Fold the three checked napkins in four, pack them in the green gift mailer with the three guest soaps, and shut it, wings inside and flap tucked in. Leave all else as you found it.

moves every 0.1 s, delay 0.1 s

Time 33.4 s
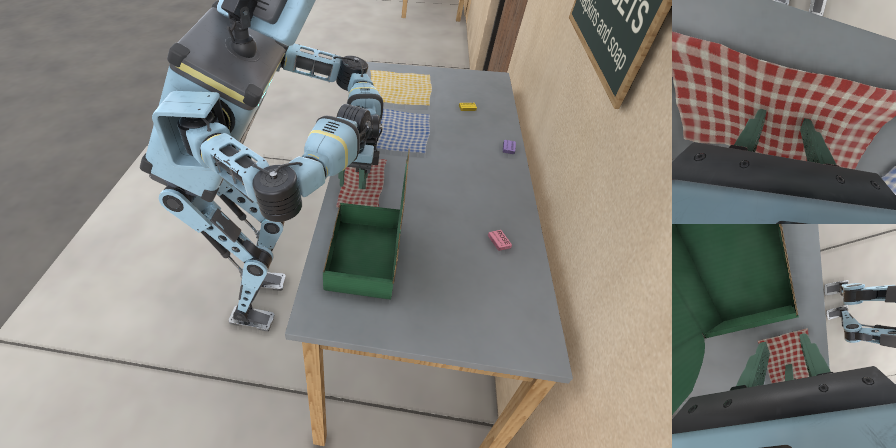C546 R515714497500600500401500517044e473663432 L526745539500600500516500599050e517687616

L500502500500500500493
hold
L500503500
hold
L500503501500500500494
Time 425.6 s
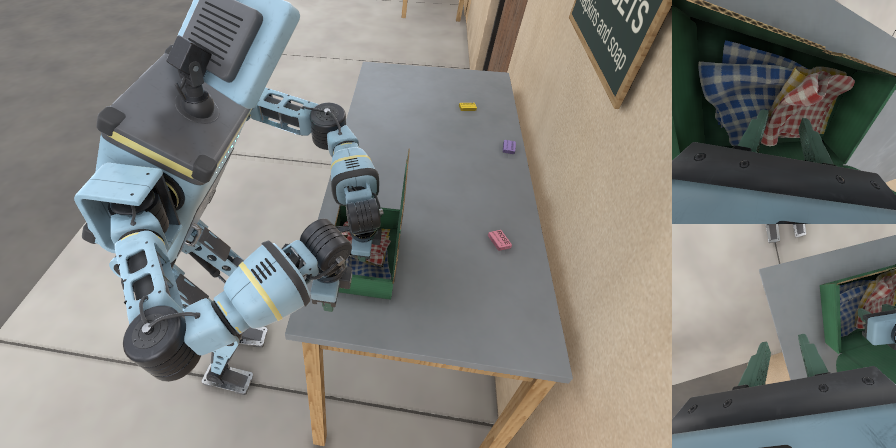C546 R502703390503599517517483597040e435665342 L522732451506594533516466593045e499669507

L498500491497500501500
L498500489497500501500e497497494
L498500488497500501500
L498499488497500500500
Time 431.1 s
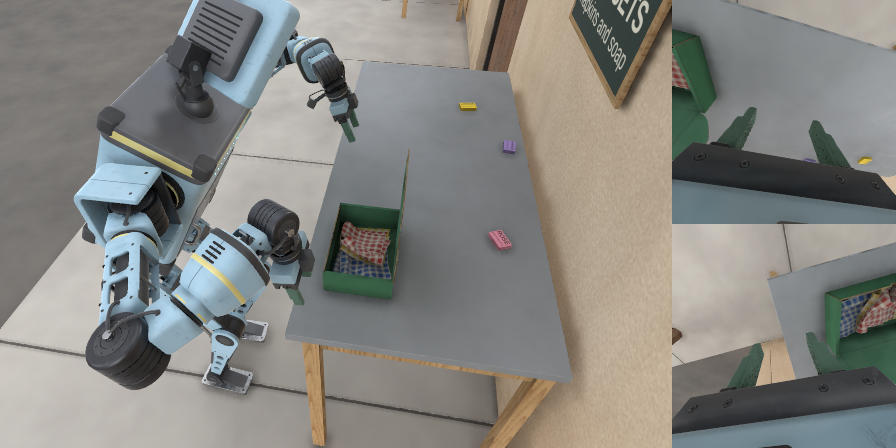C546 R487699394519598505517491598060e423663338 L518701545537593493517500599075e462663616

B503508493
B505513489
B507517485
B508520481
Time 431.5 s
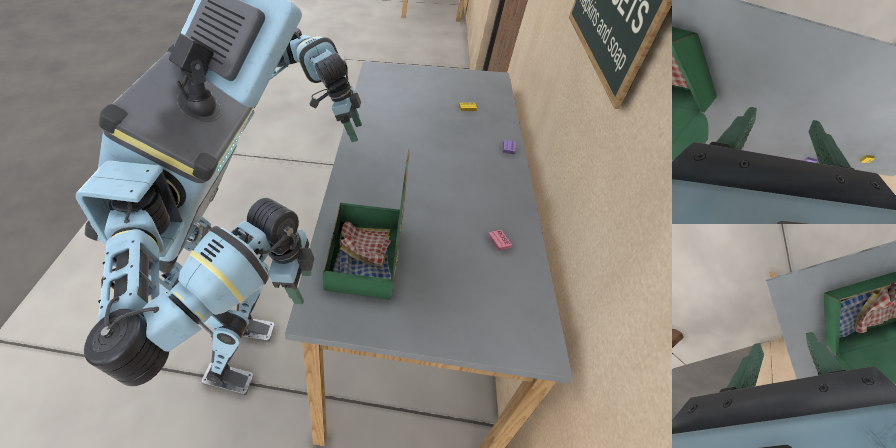C546 R487699395519598505519491598060e422663341 L521701545537593493519500598075e467663618

B509524478
B510527476
B512530474
B513532471
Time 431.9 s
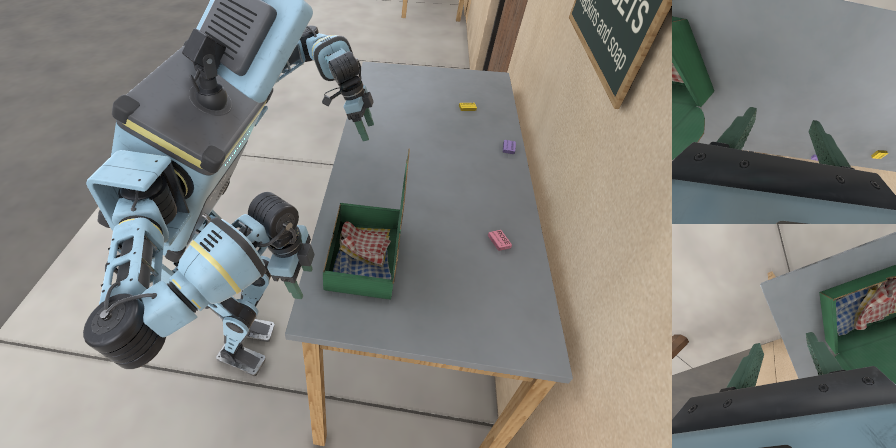C546 R487699398519598504525491596060e419663349 L530701546536593490525500597075e481663622

B513534469
B514535468
B514536468
B514536468
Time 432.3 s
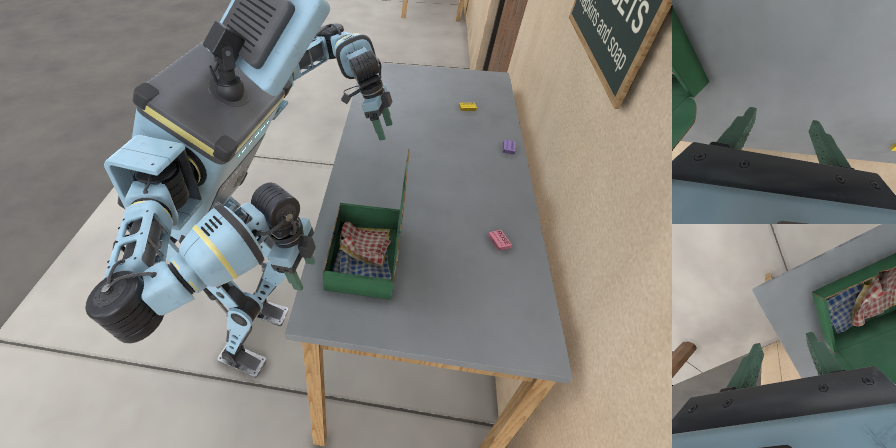C546 R487699404519598502534491594060e415663360 L544701547535593487534500594075e503663627

B514536467
B515536467
B514535468
B513534470
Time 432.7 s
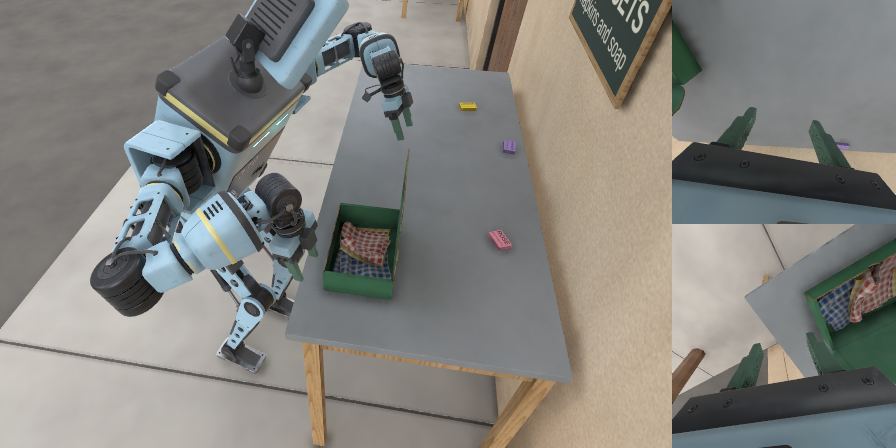C546 R488699409520598500544491590060e412663374 L560701546533593484544500590075e526663630

B512532472
B511529474
B510526477
B509522480
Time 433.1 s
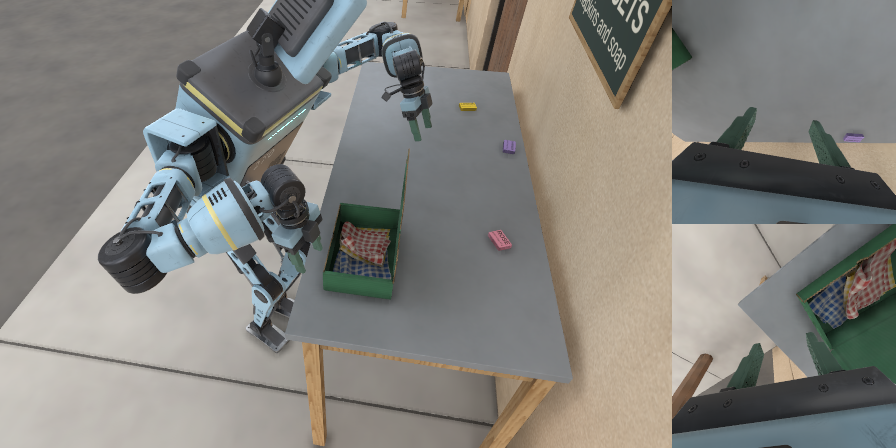C546 R490699415519598498551491585060e410663386 L573701544532593481552500586075e547663631

B508519483
B506515486
B504511489
B502507493
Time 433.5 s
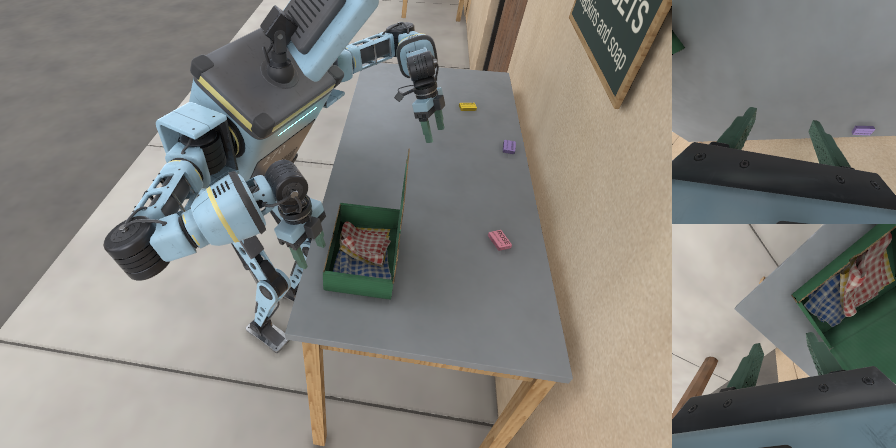C546 R491699417519598497556491582060e410663393 L581701542531593479556500583075e560663630

hold
hold
hold
hold
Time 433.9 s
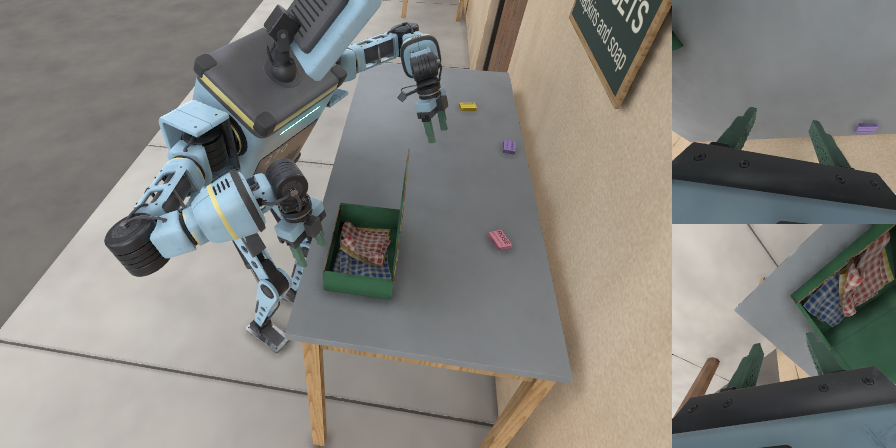C546 R491699418519598497557491582060e410663394 L583701542530593479557500582075e562663630

hold
L502502496
L505503491500501500500
L509506483500502500500
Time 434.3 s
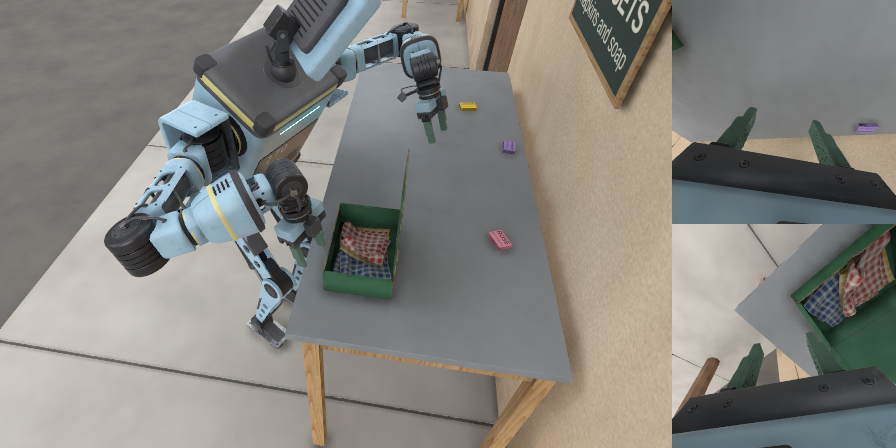C546 R491699418519598497557491582060e410663394 L583701541530593478557500582075e563663629

L513509476499502499503
L516511470499502499500
L518512467499503499500
L519512465499503499500
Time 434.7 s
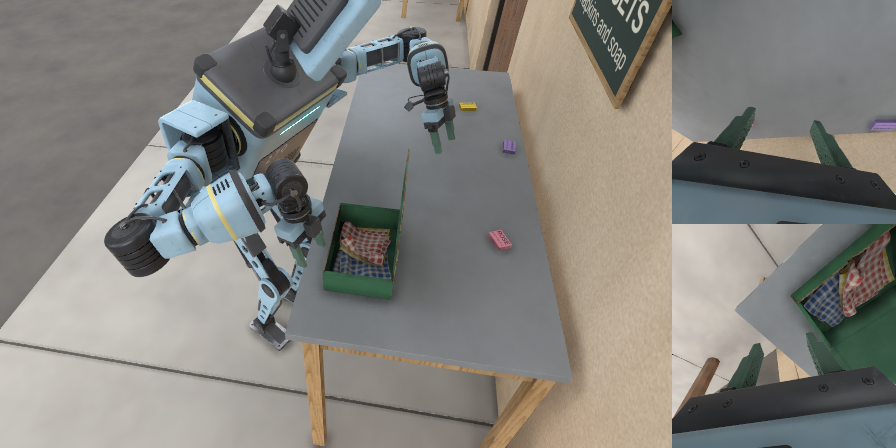C546 R491699418519598497557491582060e410663394 L588704531530592477560500580078e569664620

L519512465499503499500e513502470
L519512465499503499500e512502469
L519512465499503498500e511504467
L519513465499503498500e509506468
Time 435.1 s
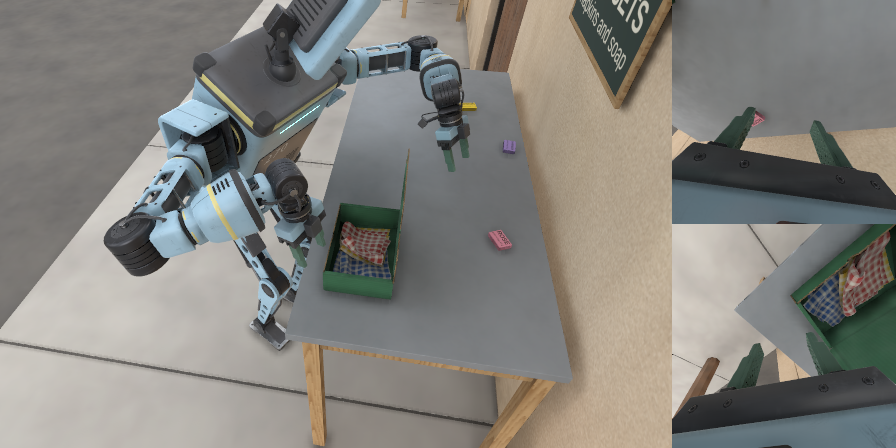C546 R491699418519598497557491582060e409663394 L597710515530592474563501577078e575666607

L519511465499503498500e507505469
L518513466499503499500e506506467
L519513465499503499503e505507466
L519512465499503499500e503506466
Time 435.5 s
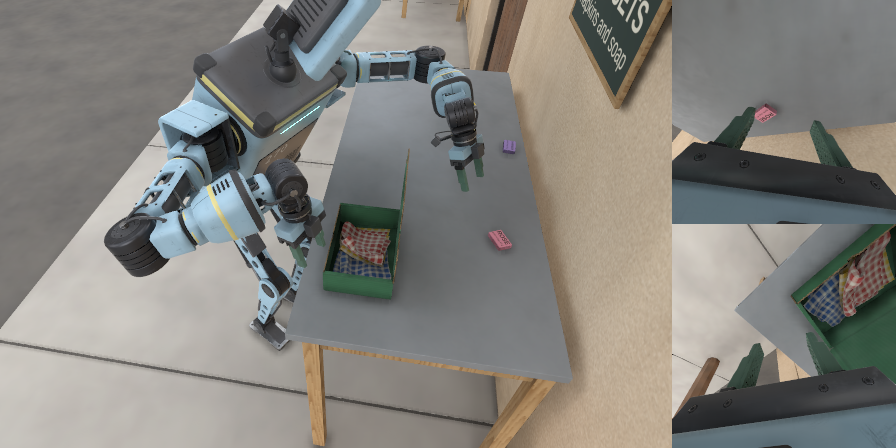C546 R491699418519598497557491582060e410663394 L605715500531591472567500574078e578668592

L518512466499503499500
L517511469499503499500
L515509474499503499500
L510506481
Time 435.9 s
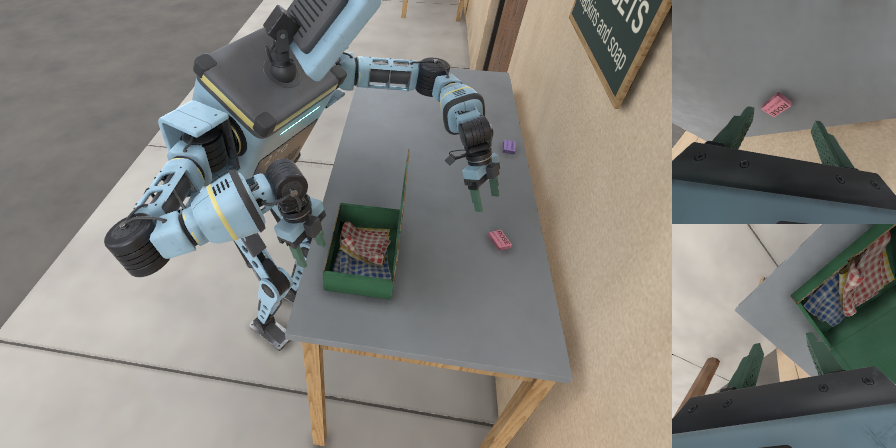C546 R491699418519598497557491582060e410663394 L613721485530591470570500571081e579671577

L506504489
L503501495500500499500
L501500499
hold
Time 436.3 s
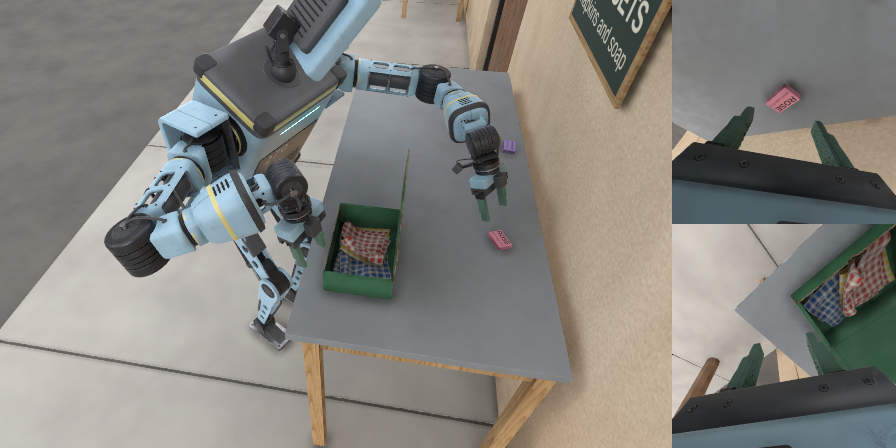C546 R491699418519598497557491582060e410663394 L617723479530590469571500570081e579673571

hold
L501501499500501500500
L502501499500503501497
L503503497501505501500
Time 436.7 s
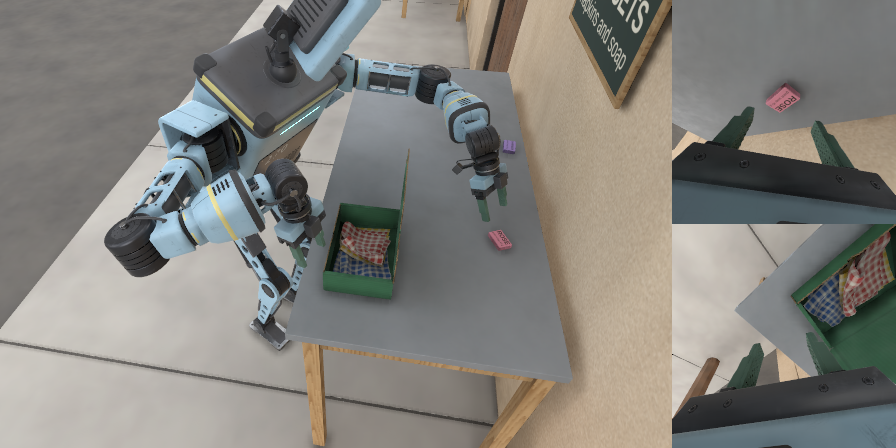C546 R491699418519598497557491582060e410663394 L617723479530590469572500569081e579673570

L505505496502507501496
L505506495503510502500
L506507496504511502500
L506508495504511502500
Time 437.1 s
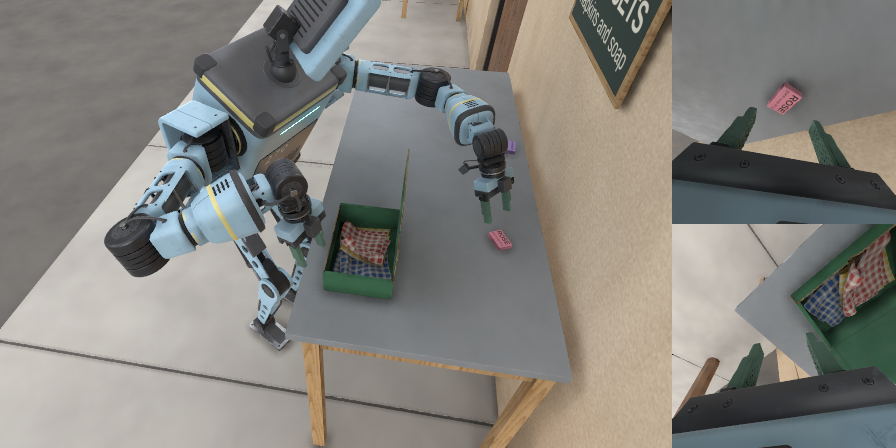C546 R491699418519598497557491582060e410663394 L619725477524592468580500559074e578674567

L506509495503511502495
L504510496503511502500
L504510496504511502497
L504509496504511502500
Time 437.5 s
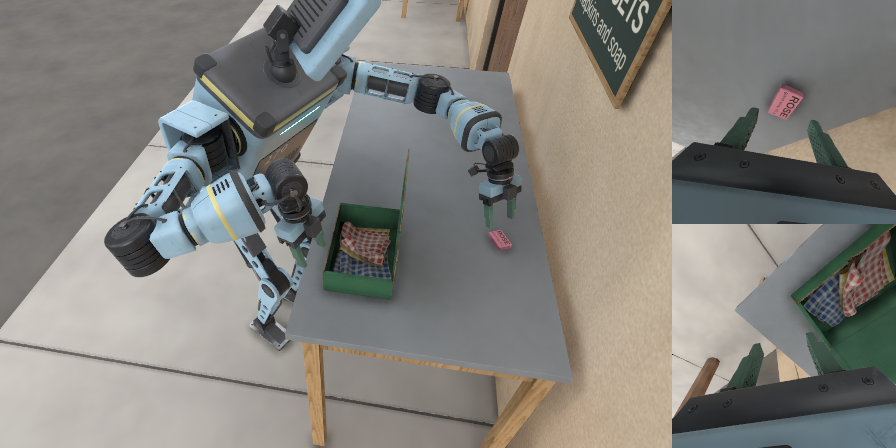C546 R491699418519598497557491582060e410663394 L621729475515594470589499545066e577676561

L503510497503510502500
L503511497503509501500
L502511497503508501497
L501511497
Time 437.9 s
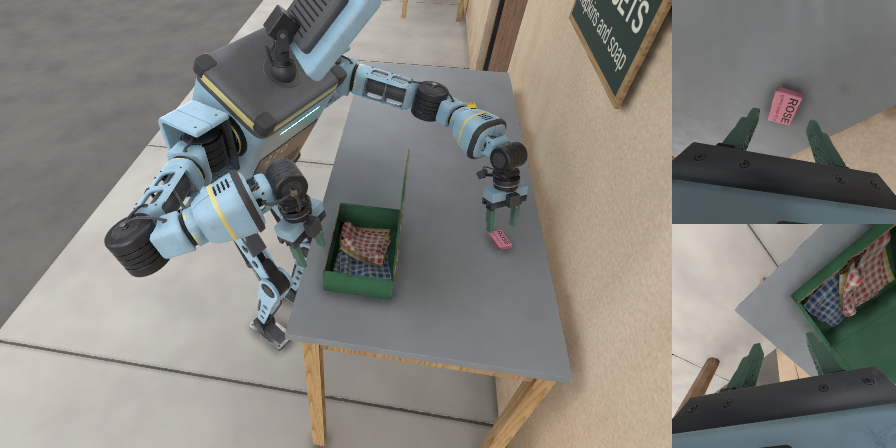C546 R491699418519598497557491582060e410663394 L623733473509596473595500531063e574677553

L502512497500501500500
L503513497
L502514497
L501513497
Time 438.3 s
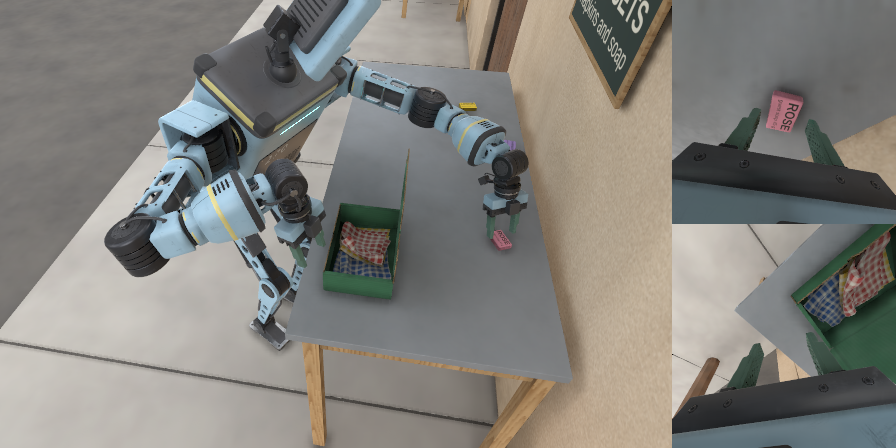C546 R491699418519598497557491582060e410663394 L624739472507596473596500528063e572680548

L501511498
L500508499
L500505499
hold
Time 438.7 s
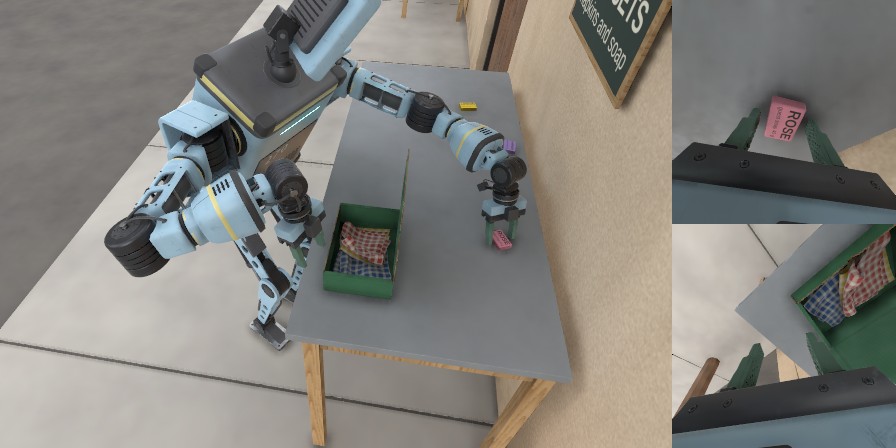C546 R491699418519598497557491582060e410663394 L624743471508596473596500528063e570682545

hold
hold
L500500500500500500497
hold
L500500500500500500497
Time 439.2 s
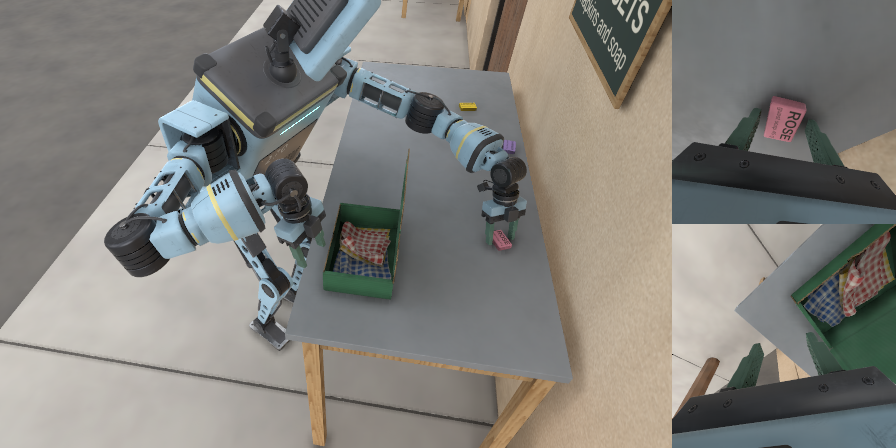C546 R491699418519598497557491582060e410663394 L624744471508596473596500528060e570682544

hold
L500500500500500500497
hold
L500500500500500500497
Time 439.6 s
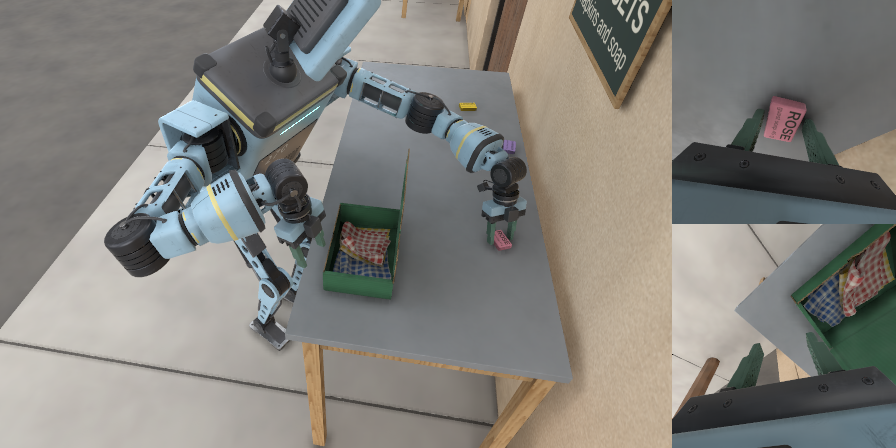C546 R491699418519598497557491582060e410663394 L624744471508596473596500528054e570682544

hold
L500500500500500500497
hold
L500500500500500500497
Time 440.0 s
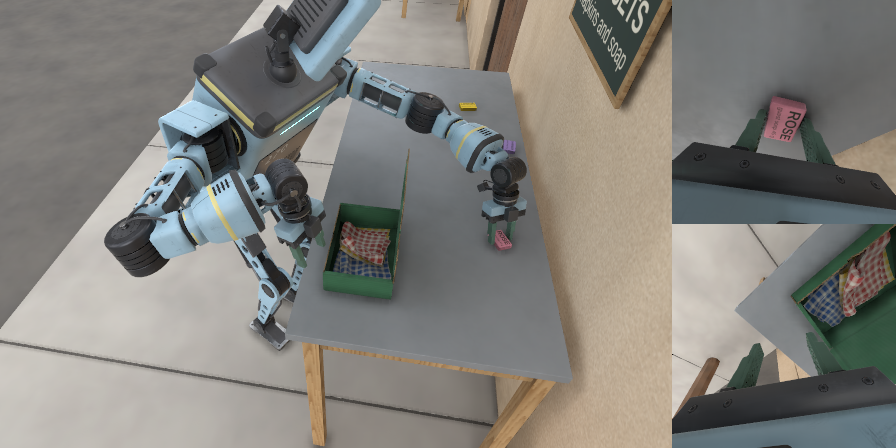C546 R491699418519598497557491582060e410663394 L624744471508596473596500528048e570682544

hold
L500500500500500500497
hold
L500500500500500500497
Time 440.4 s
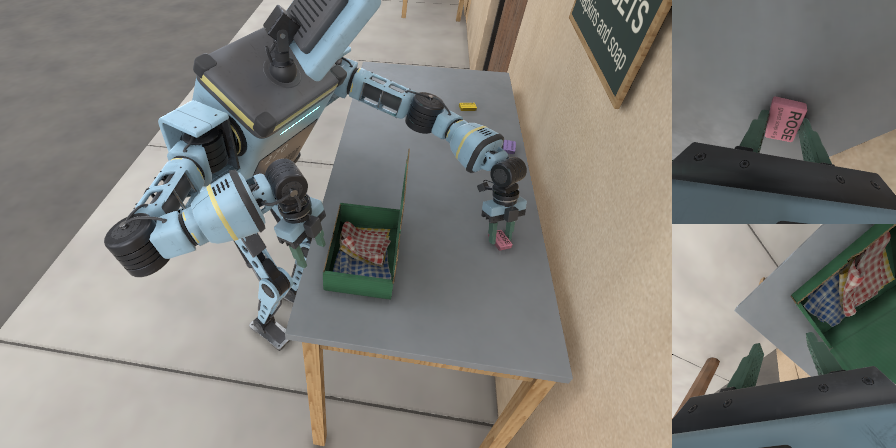C546 R491699418519598497557491582060e410663394 L624744471508596473596500528042e570682544

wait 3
L500498501
L500495501
L500489503501500500500
L499485505e506489510
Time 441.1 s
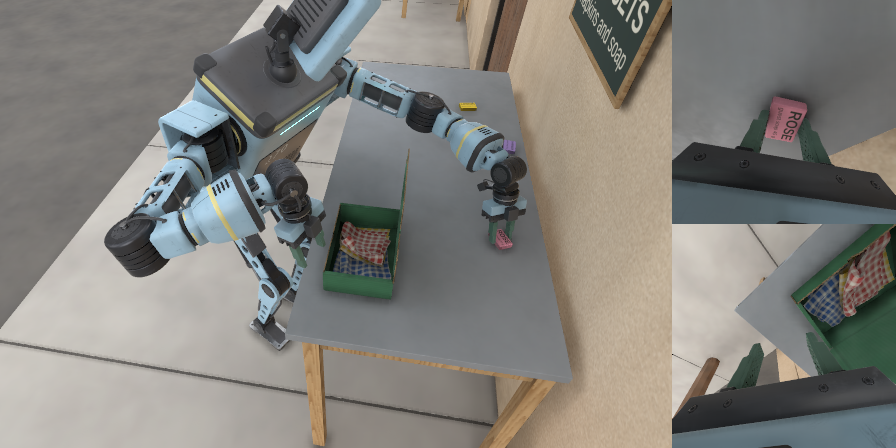C546 R491699418519598497557491582060e410663394 L624743471508596473596500528042e570682545

L497482508
L496480511
L495480513
L494481515501500501500
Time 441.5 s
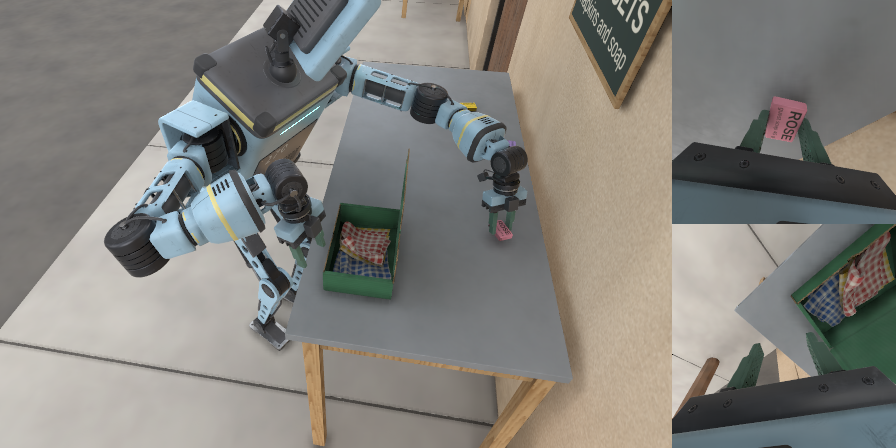C546 R491699418519598497557491582060e410663394 L623735474508596474596500528042e574677552

L493482517
L492481519501501501500
L489482525502502501500
L485482531503503501500
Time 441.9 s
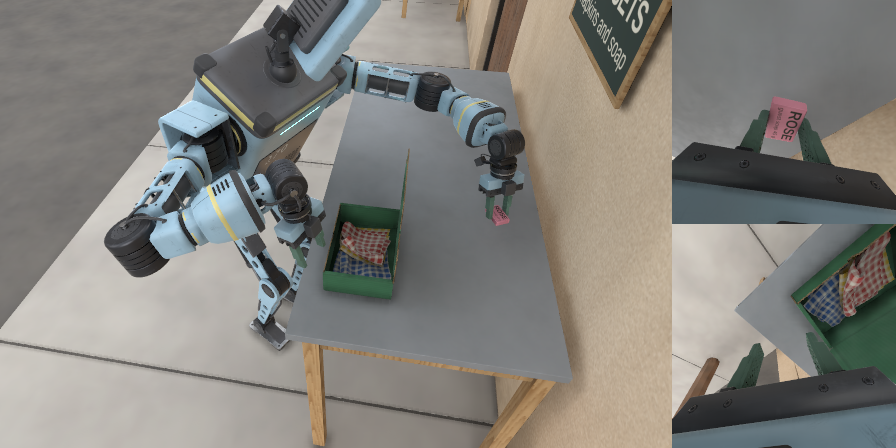C546 R491699418519598497557491582060e409663394 L619727482507597475596500528042e577674563

L481481536504503501500e504489540
L477481540504503501500e502487544
L474483542503503501500e500489544
L471485542503503502500
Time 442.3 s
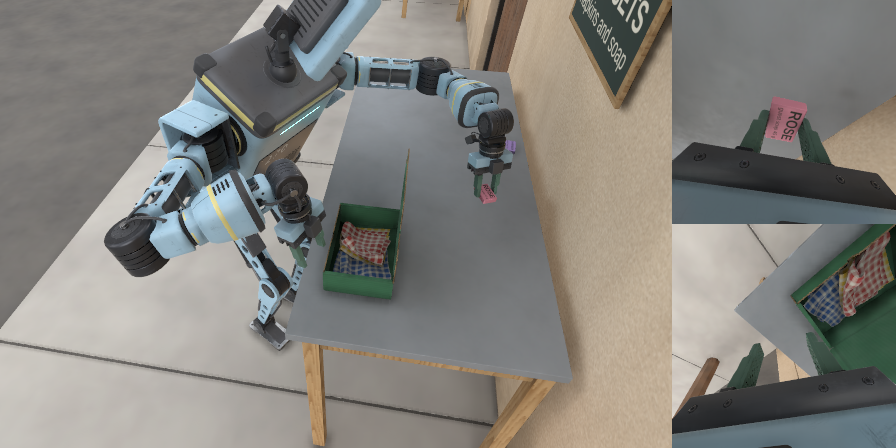C546 R491699418519598497557491582060e409663394 L611719498506598480597499524042e579669581

L469487538504503502500
L467490532504503502500
L465493525504504501500
L464495521504505501500e495495521
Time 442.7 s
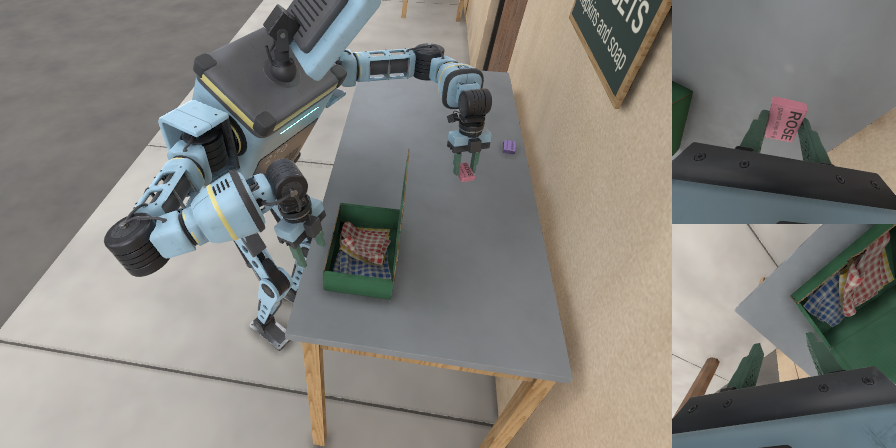C546 R491699418519598497557491582060e409663394 L598713514503599485598500519042e577667598

L460497518504505501500e496496515
L456497517504505501500e496497513
L455498516504505501500e496496512
L455498514503505502500
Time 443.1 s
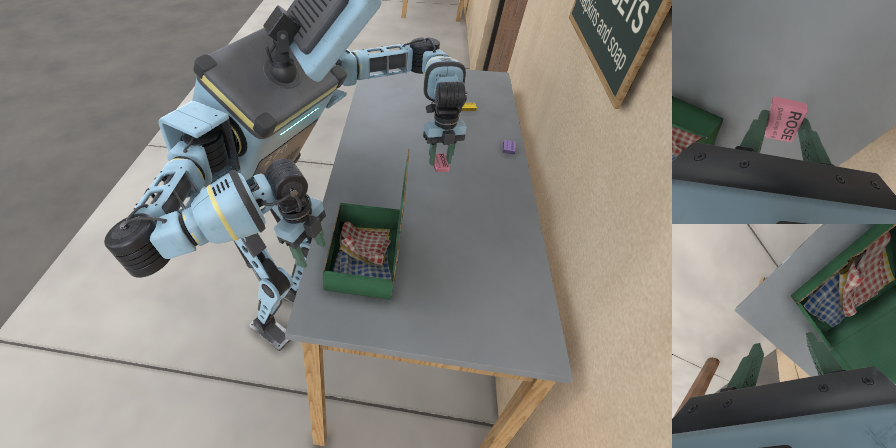C546 R491699418519598497557491582060e410663394 L580712523502600491599499512042e575665606

L456500512504505502500
L458500509504505501500
L460499504502505501500
L461500499501505501500
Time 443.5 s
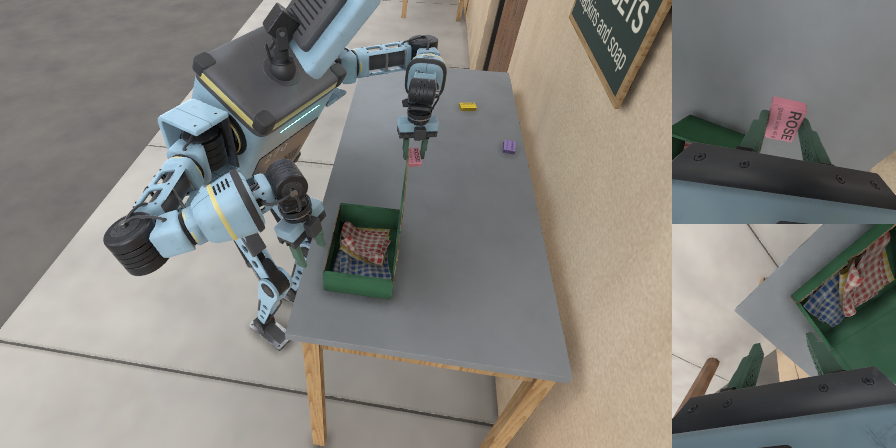C546 R491699418519598497557491582060e409663394 L561711529501600496600500505042e575664607

L462501493500505501500e506495479
L462501488500505500500e508495471
L464501484500505500500e508499464
L468501480500505501500e507500461
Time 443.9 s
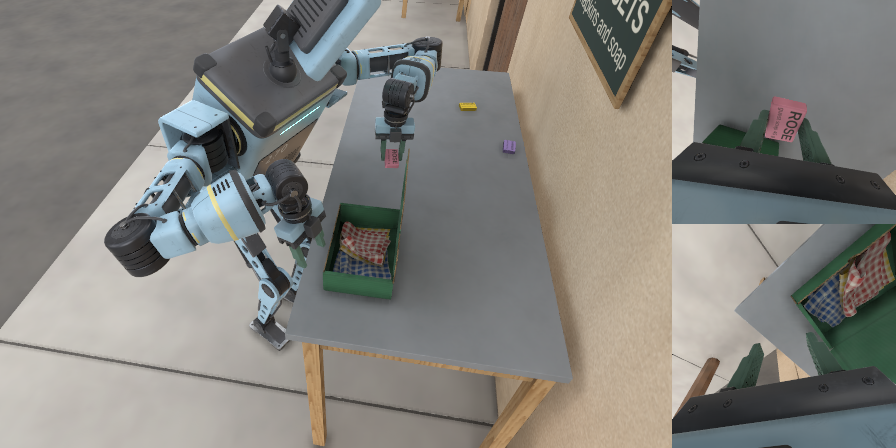C546 R491699418519598497557491582060e410663394 L544712527500600497600500497042e577663598

L474502479499504501500e504499463
L480502477498504501500
L484502474497504501500
L486503472496503501500
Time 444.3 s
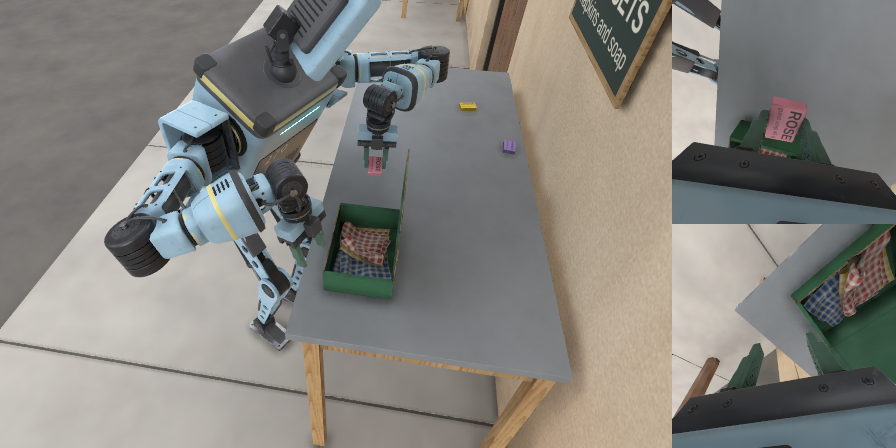C546 R491699418519598497557491582060e410663394 L532712517499600495600500490042e579663581

L487503469495502501500
L488503468494502500500
L490503468494503500500
L491503468495503501500e495502475
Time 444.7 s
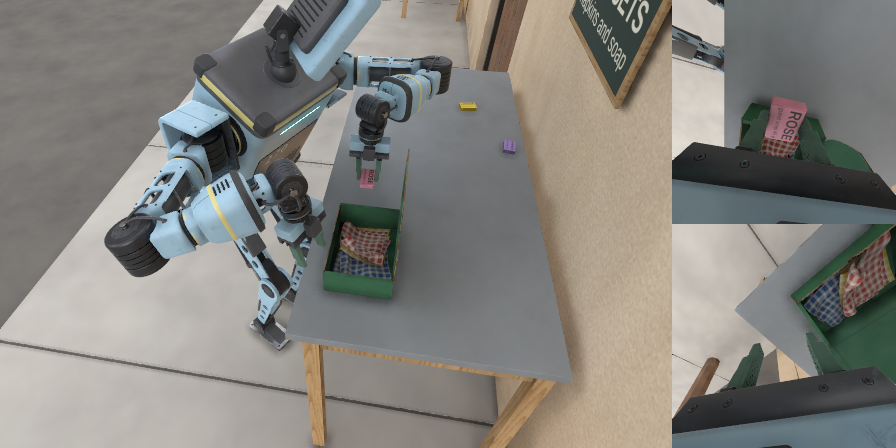C546 R491699418519598497557491582060e410663394 L526714504498599489599500486042e579665568

L492504470496501501500e495502477
L494503472495501501500e495503481
L495504474495501501500
L495504475496500500500
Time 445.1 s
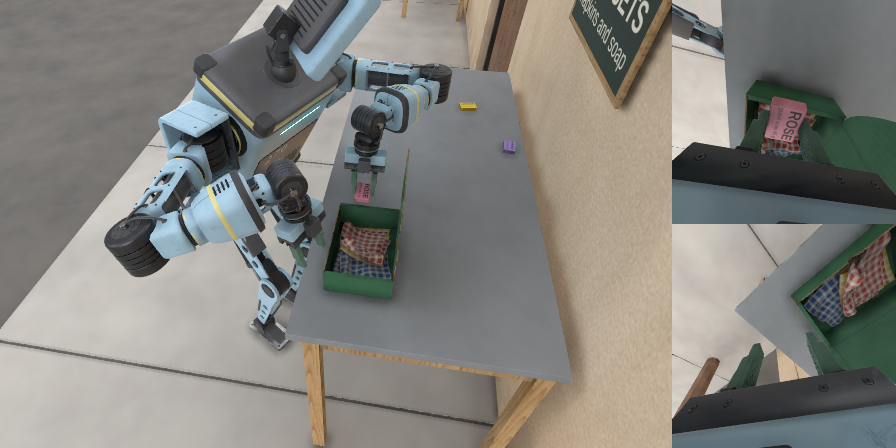C546 R491699418519598497557491582060e410663394 L523715490497598482599500483042e577666558

L495504476496500500500
L495505477496500501500
L496505480497500501500
L497503483497500500500
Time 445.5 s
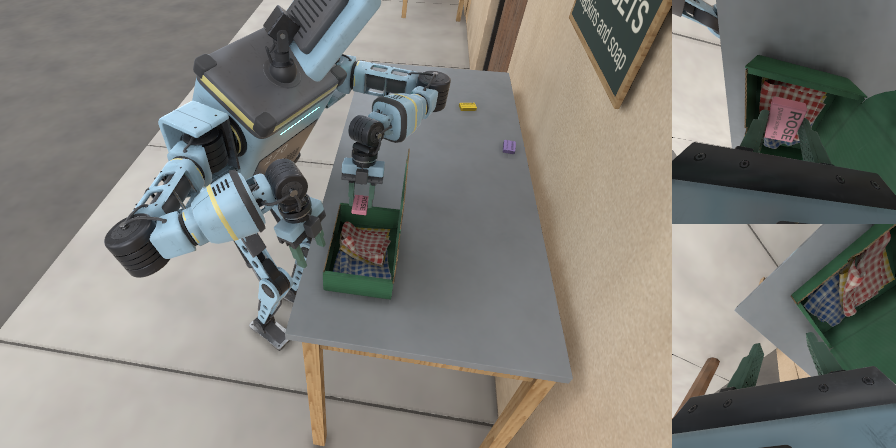C546 R491699418519598497557491582060e410663394 L520717480496597476599500483042e574669551

L498502489
L499501494498500500500
L499501497
hold
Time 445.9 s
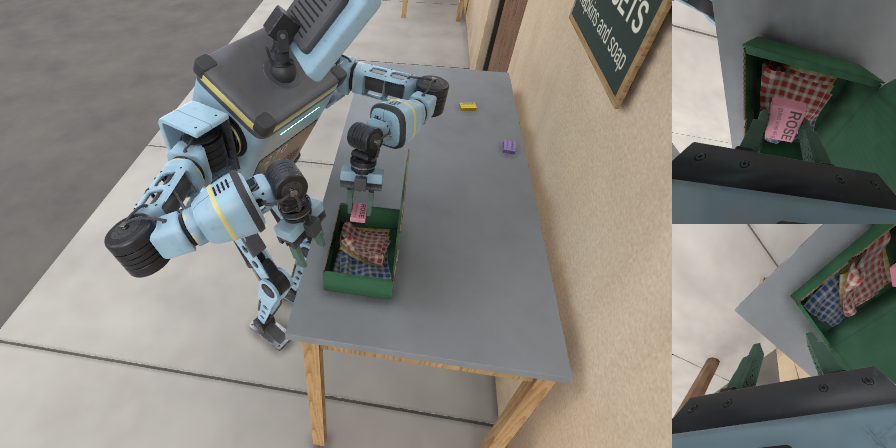C546 R491699418519598497557491582060e410663394 L519719474496596473599500483042e573670547

hold
hold
L500502500
L500505500
L500511500
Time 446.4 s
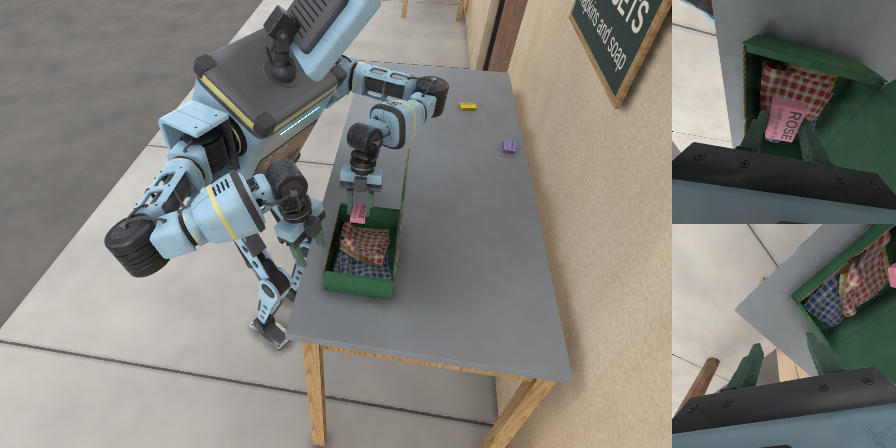C546 R491699418519598497557491582060e410663394 L519719474496596473599500483042e573671547

L500516499
L501520499
L500522499
L500523499e498509499
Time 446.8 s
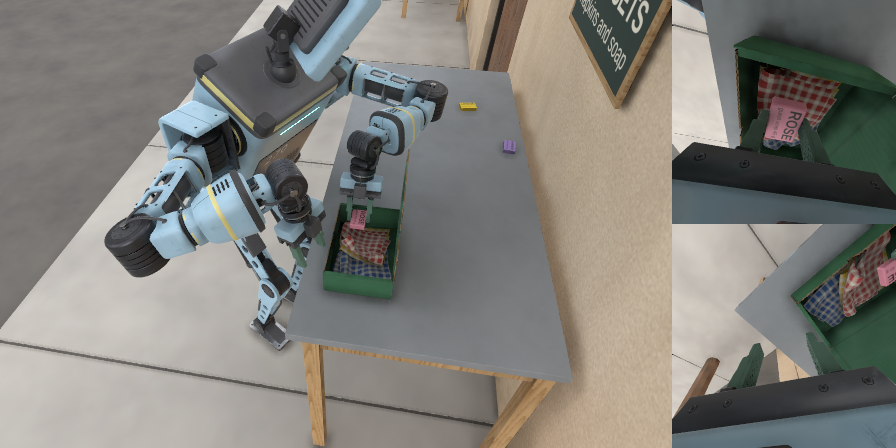C546 R491699418519598497557491582060e410663394 L519726474495596473599500483042e573675547

L500523499
L501520499
L500518499
L500513499
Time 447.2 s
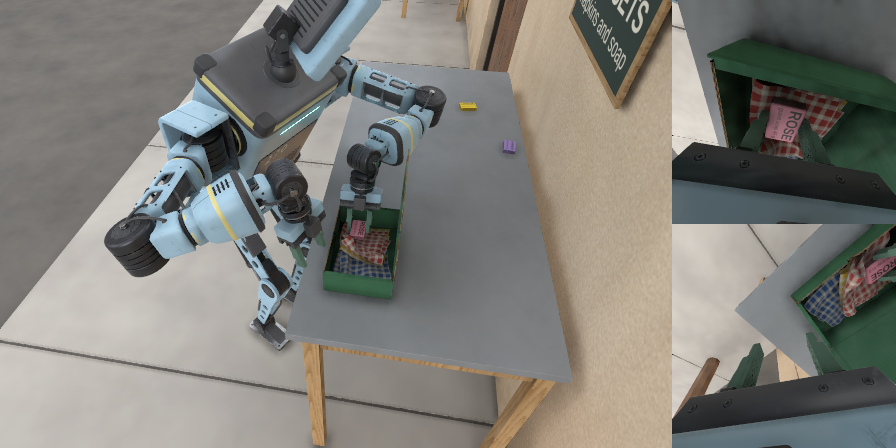C546 R491699418519598497557491582060e410663394 L520736473495596472599500483042e572679547

L500507499
hold
hold
hold
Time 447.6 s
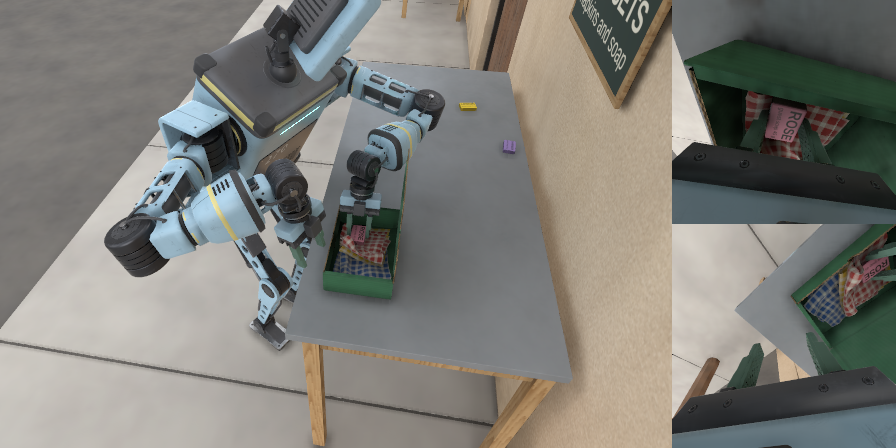C546 R491699418519598497557491582060e410663394 L519739473495596472599500483042e571682547

hold
L500500500500500500513
hold
hold
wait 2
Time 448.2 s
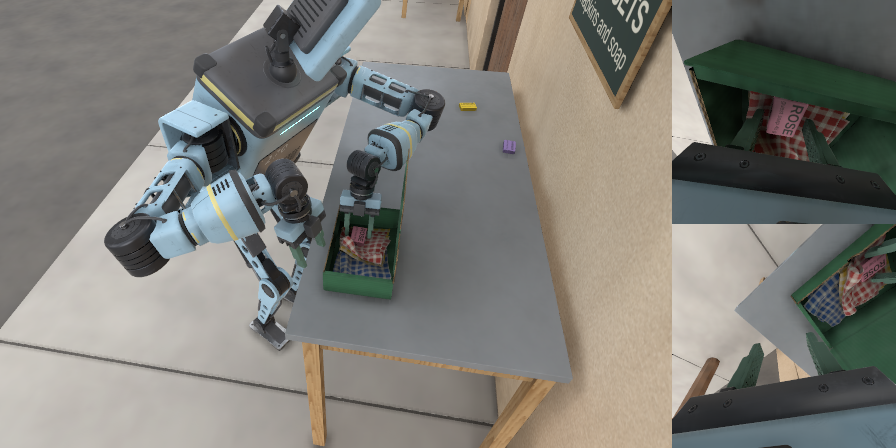C546 R491699418519598497557491582060e410663394 L519739473495596472599500483055e571682547

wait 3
L500498500
L500493501
L501486501
L501480501
L500475502
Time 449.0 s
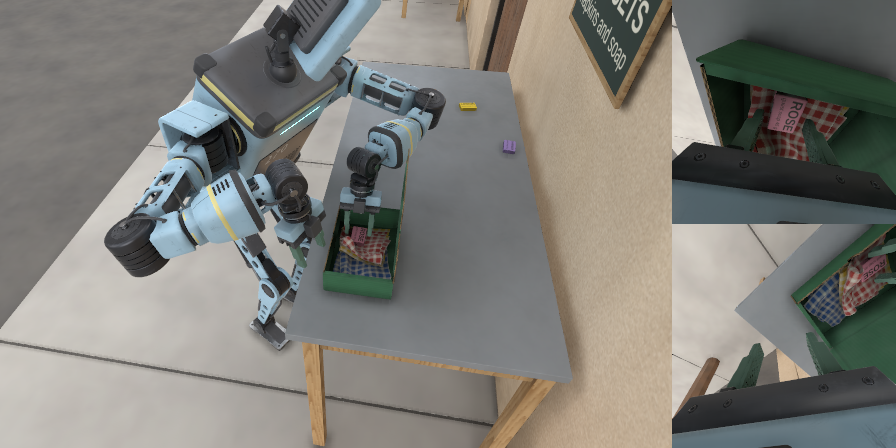C546 R491699418519598497557491582060e410663394 L520736473495596472599500483055e572680548

L500472502
L501473503
L501475503e501483500
L501478506502499500500e502483502
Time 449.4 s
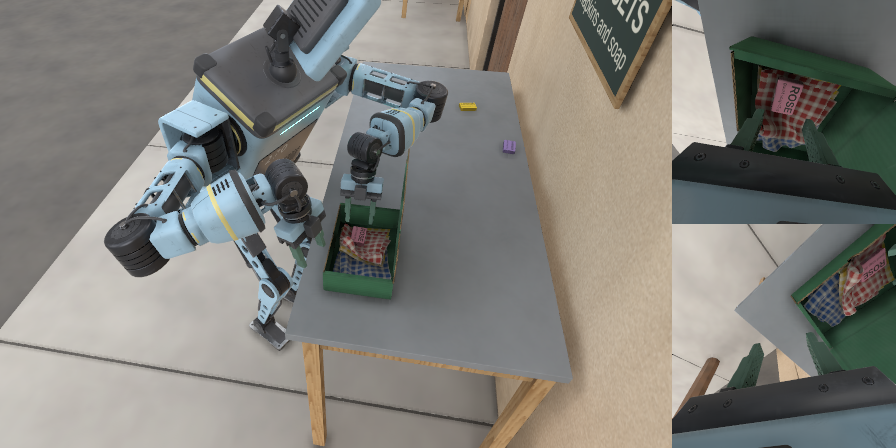C546 R491699418519598497557491582060e410663394 L520725474495596472599500483055e573674548

L502481512504499500500
L504484520505499499503
L506485527506498499500
L507487531507498499500
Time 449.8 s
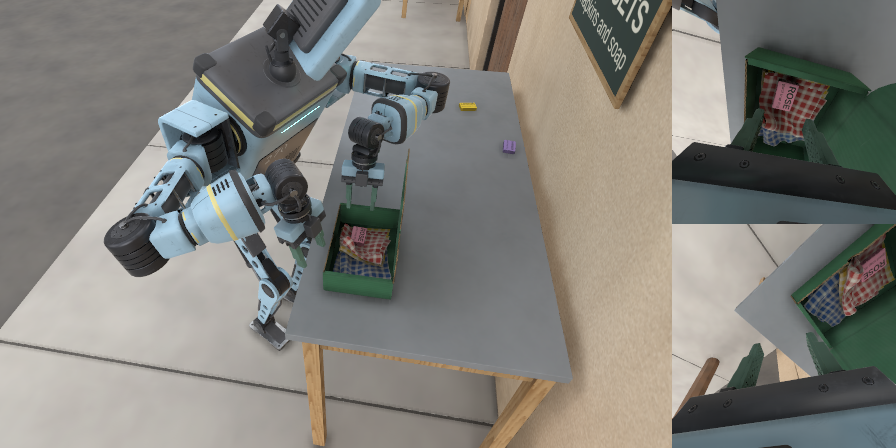C546 R491699418519598497557491582060e409663394 L521716479496597477599500484058e574667550

L508490534506499499500
L509493536506498500503
L510496537506495500500e507493528
L513497539505494500503e506494533
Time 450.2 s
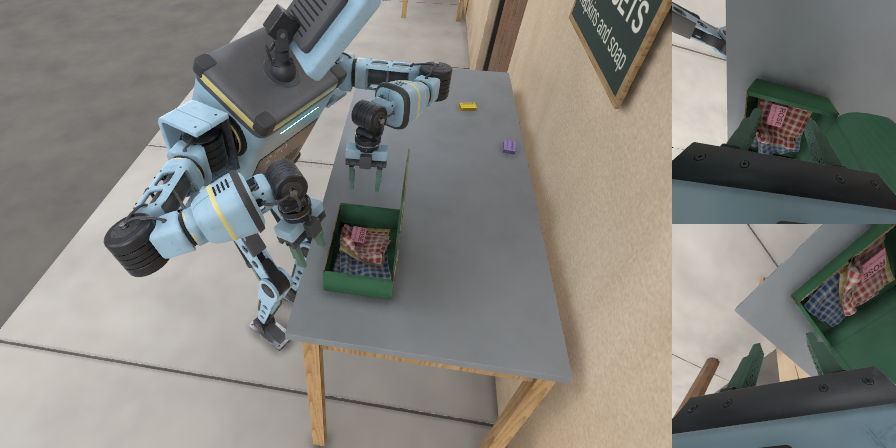C546 R491699418519598497557491582060e409663394 L524711494498599486599500487061e577664560

L515498541505494500500e505496538
L516498539505494500500
L516499535505494499500
L518499529503493499505
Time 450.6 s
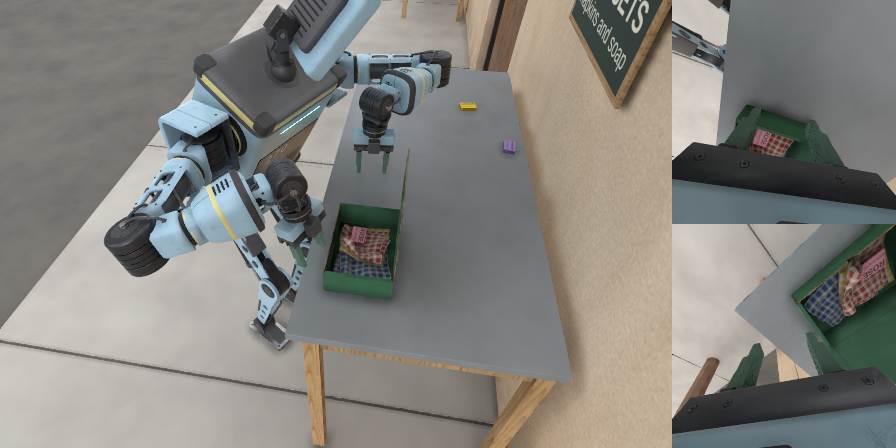C546 R491699418519598497557491582060e409663394 L530710512499600493600501497064e579662576

L521498523501489500500
L525499519499486500500
L529499516498486499500
L532499513498486499505
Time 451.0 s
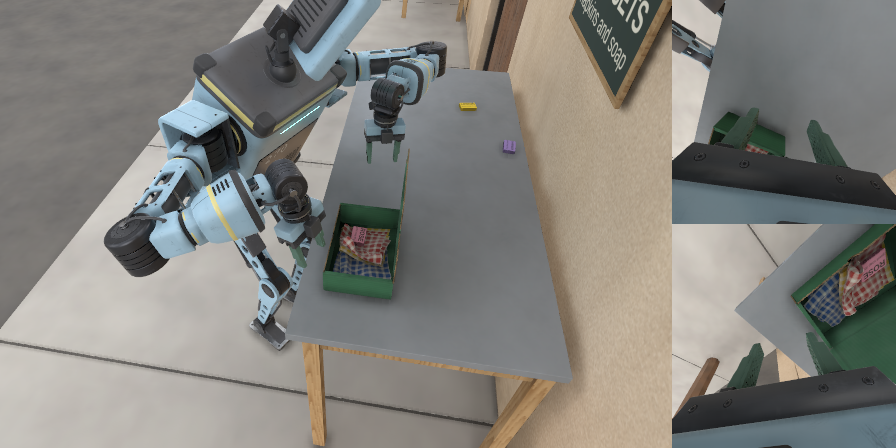C546 R491699418519598497557491582060e409663394 L540710523501600495599500513069e578663593

L535499511498486499500
L535499507498486499500
L533499503498486499500e495499517
L530499499498486499503e497498511
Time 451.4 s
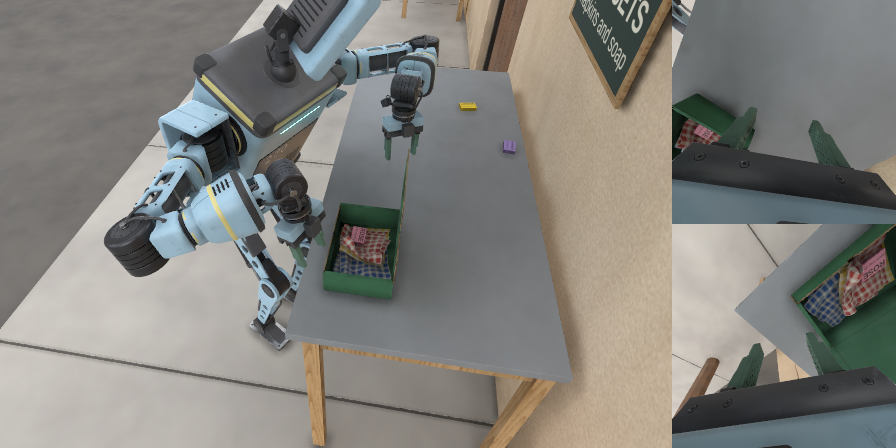C546 R491699418519598497557491582060e409663394 L554709528503600491594500534074e575664606

L528498495497487498500e498498504
L528498492496487496500
L527499490496487496500
L526500487496487496500
